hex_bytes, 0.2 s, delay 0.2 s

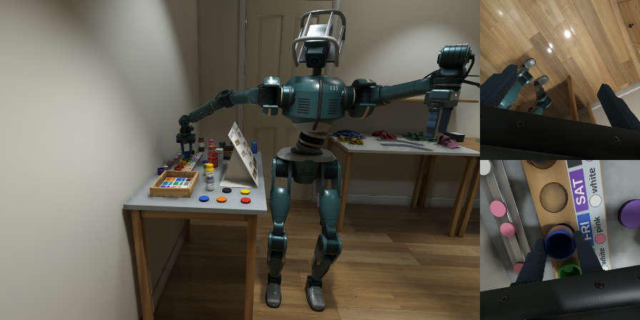R -326 455 1618, 0 99 16, 100 1 -5, 38. L 590 138 781, 1 100 0, -76 0 -65, 110. Base. Camera 1299, 1 29 96, 100 -2 0

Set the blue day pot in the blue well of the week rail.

7EA80A856800800800B0F800800800800800800000800800800
